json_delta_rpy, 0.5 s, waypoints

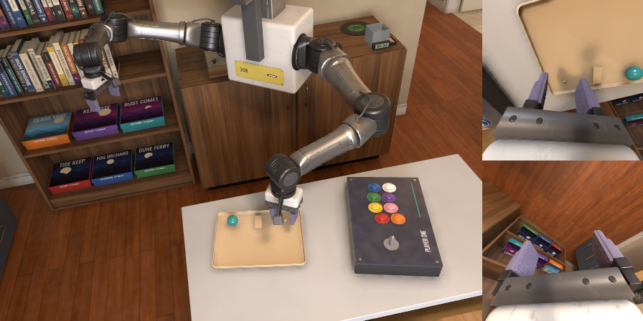R 534 -360 1090, 1 2 -100, 100 7 2, 94. L 608 352 912, 2 0 -100, 11 -99 0, 47. Base. Camera 1331 727 1860, -62 -43 -66, -50 86 -10

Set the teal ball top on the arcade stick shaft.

{"right": {"position": {"x": 0.0, "y": -0.2, "z": 0.2}}, "left": {"position": {"x": 29.2, "y": -165.3, "z": -34.0}, "rotation": {"roll": 0.0, "pitch": 1.2, "yaw": 0.1}}}
